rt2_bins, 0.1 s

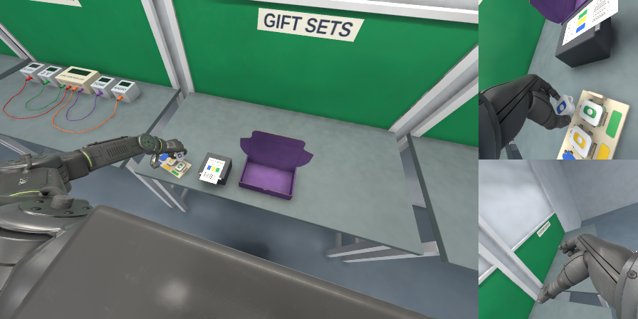R 396 -466 606, 93 -5 -37, -5 -100 2, 81, tips 13 -10 103, 18 89 104, 3 90 105, -11 90 102, -24 88 86. L 473 420 65, 14 14 -98, -72 69 -1, 21, tips 13 -16 105, 13 -62 105, 5 -38 54, -9 -35 49, -18 -34 44. Base. Head 17 57. Camera 119 21 744, 51 16 -84, 29 -96 0

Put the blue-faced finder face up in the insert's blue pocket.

0 128 128 128 128 128 128 0 128 128 128 128 128 128 128 128 128 128 128 128 128 128 128 128 131 130 128 127 145 237 128 128 128 128 128 128 128 128 128 128 128 128 128 128 128 128 128 128 128 128
